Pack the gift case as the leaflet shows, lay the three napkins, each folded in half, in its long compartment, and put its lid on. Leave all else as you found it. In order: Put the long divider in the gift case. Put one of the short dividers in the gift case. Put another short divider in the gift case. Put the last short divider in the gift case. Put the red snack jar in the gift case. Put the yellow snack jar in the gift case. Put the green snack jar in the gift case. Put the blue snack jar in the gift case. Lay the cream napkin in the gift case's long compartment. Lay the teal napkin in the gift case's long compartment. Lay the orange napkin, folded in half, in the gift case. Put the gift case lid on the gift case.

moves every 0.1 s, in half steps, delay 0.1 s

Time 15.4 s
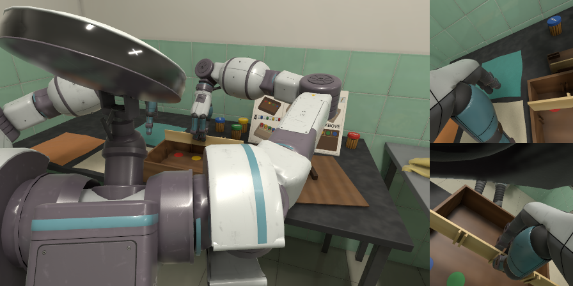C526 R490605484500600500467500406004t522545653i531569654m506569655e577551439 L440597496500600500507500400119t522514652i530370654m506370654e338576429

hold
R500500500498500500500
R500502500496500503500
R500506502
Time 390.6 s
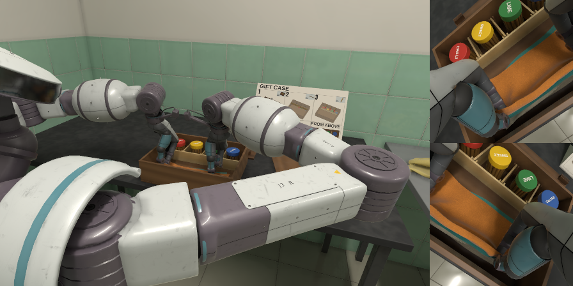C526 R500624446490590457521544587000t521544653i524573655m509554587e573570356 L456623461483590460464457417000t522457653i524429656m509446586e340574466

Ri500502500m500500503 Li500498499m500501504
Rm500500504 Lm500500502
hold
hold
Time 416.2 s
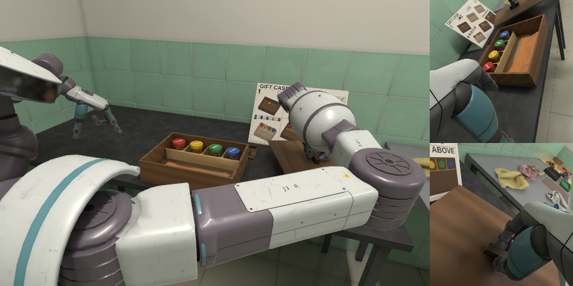C526 R595614465500600500600500501012t521545652i531576654m505577654e575568350 L400594466500600500407500463084t521514652i521373654m509446593e270573430

hold
hold
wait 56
R498494498500498500500
R494490499500496500500
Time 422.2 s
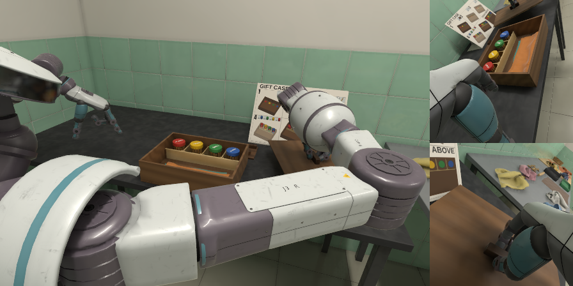C526 R595614465500600500600500501012t522545652i531576654m505577654e575568350 L400594466500600500407500463084t521514652i521373654m509446593e270573430

R489484498500492500500
R483478497500490500500
R477470496500486500500
R473464495500484500500
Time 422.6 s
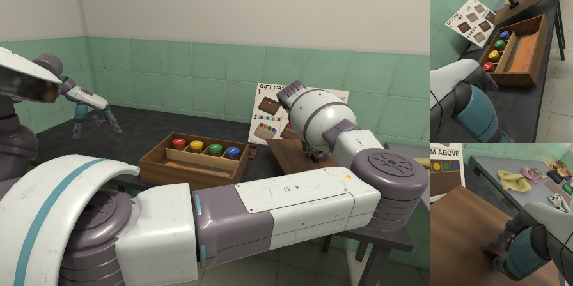C526 R593612465500600500600500506012t522545652i531576654m505577654e575568348 L400594466500600500407500463084t521514652i521373654m509446593e270573430

R469464495500482500500
R467466496500480500500
R459470497500478500500
R451476499500478500500
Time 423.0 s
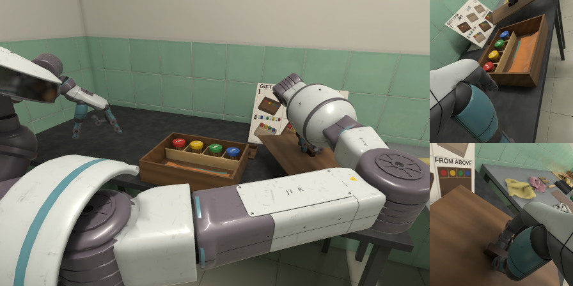C526 R587605464500600500598500519012t522545652i531576654m505577654e576567345 L400594466500600500407500463084t521514652i521373654m509446593e270573430

R441484500500478502500
R435490501500478502500e501492494
R431492502500476500500
R429492503500476500500
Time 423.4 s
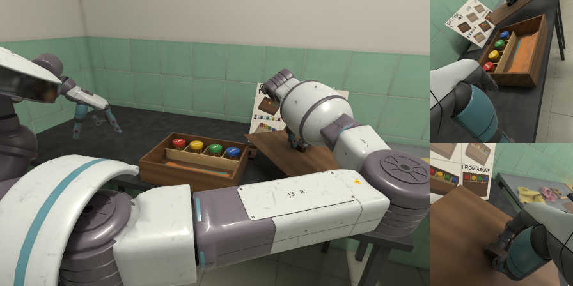C526 R575602464500600500594500534012t522545652i531576654m505577654e576566343 L400594466500600500407500463084t521514652i521373654m509446593e270573430

R429494503498476500500
R431494502498478502500
R431494502500476502500
R429492503500476502500e499492504
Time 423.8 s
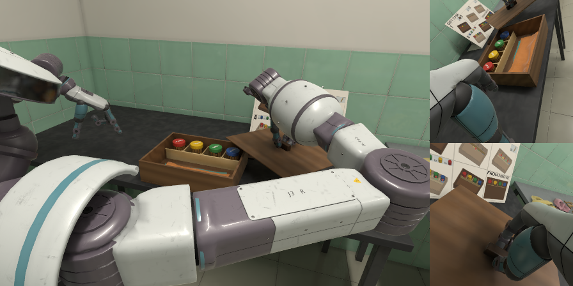C526 R561601465500600500587500549012t522545652i531576654m505577654e576566344 L400594466500600500407500463084t521514652i521373654m509446593e270573430

R429494501500476500500t505532486i498478491m501487494e499490504
R427492503500476500500
R429494503500478500500
R430494505500478502500
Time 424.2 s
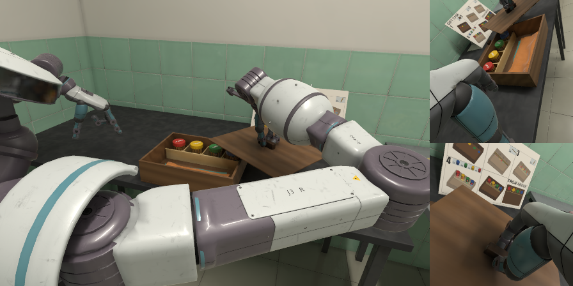C526 R546600465500600500577500564012t522545652i529577654m506576654e576565345 L400594466500600500407500463084t521514652i521373654m509446593e270573431

R432496504500478502500
R434498506500480500500e495494519
R434500506500480500500t504532486m501489495e494490521
R434500508500482500500
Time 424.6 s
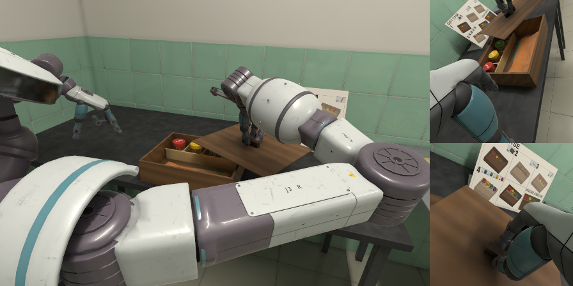C526 R532600466500600500567500575012t522544653i528577654m506576653e575565348 L400594466500600500407500463084t521514652i521373654m509446593e270573431

R434500508498482502500
R433498510500484502500
R433500510500484500500
R434502508500484500500e490494532
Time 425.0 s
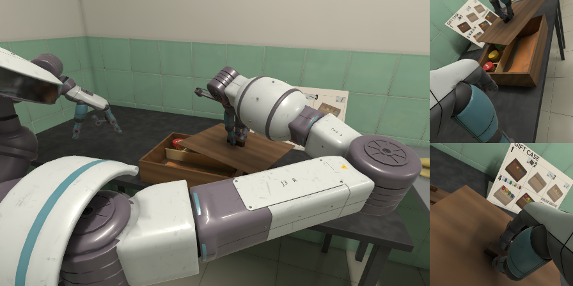C526 R519600468500600500557500582012t522544653i528577654m506576653e573564354 L400594466500600500407500463084t521514652i521373654m509446593e270573431

R434500508500482500500e489490530
R436498507500482500500
R437500509500484500500
R439502509500484502500
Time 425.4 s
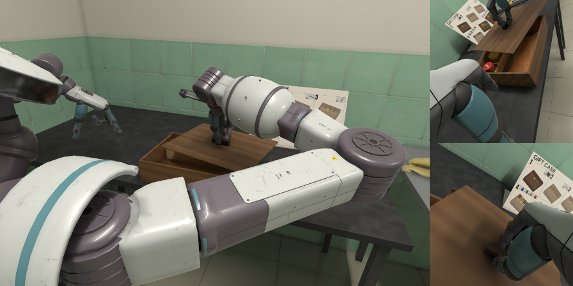C526 R505601469501600500546500589012t522544653i528577654m506576653e571563361 L400594466500600500407500463084t521514652i521373654m509446593e270573431

R441504509500486502500
R448504507500488500500e487498531
R457506508500492500500e487494529
R465508506500494500500e490494522
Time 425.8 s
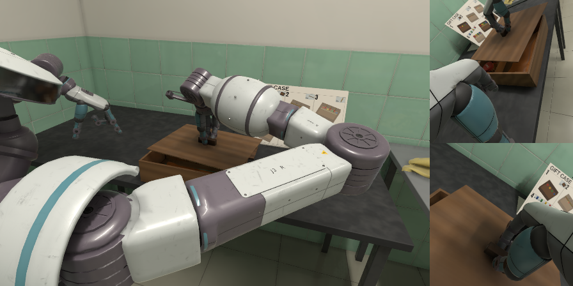C526 R493602471500600500537500593012t522544653i528577654m506576653e568563368 L400594466500600500407500463084t521514652i521373654m509446593e270573431

R472508505
R480508504500498502500
R489504504
R492502501t503532486m500490496
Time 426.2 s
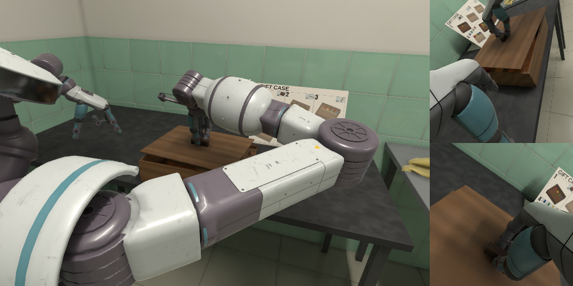C526 R487604472500600500534500594012t522544653i528577654m506576653e566563372 L400594466500600500407500463084t521514652i521373654m509446593e270573431

hold
hold
hold
hold
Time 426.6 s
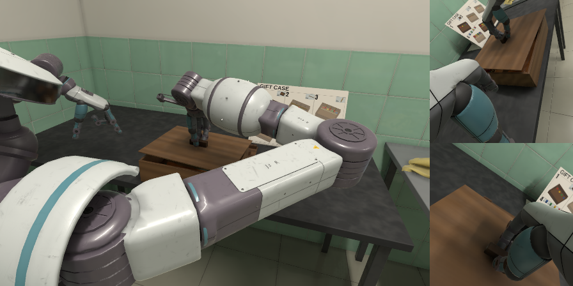C526 R486605472499600500534500594012t522545652i528577654m506576654e566563373 L400594466500600500407500463084t521514652i521373654m509446593e270573431

hold
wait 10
Rt502532486
hold
hold
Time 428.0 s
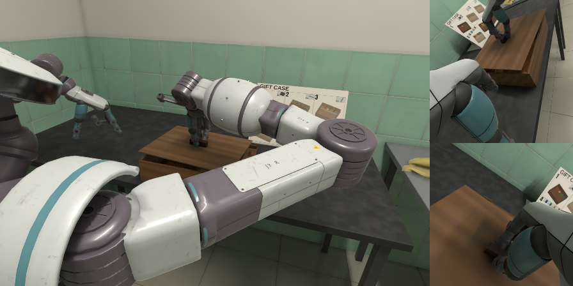C526 R486605472499600500534500594012t522545652i528577654m506576654e566563373 L400594466500600500407500463084t521514652i521373654m509446593e270573431

hold
hold
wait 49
Rt501532486
hold
